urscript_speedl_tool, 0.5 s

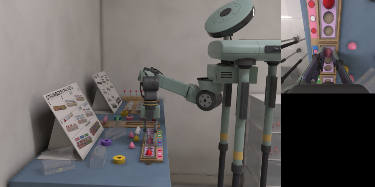R 45 398 1177, 0 100 0, -100 0 7, 22. Base. Camera 447, 0 16 99, 100 -1 0

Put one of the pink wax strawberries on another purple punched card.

speedl(in_tool([0.000, 0.000, 0.008, 0.00, 0.00, 0.00]), a=5)
rq_move(185)
set_base([0.000, 0.000, 0.000])
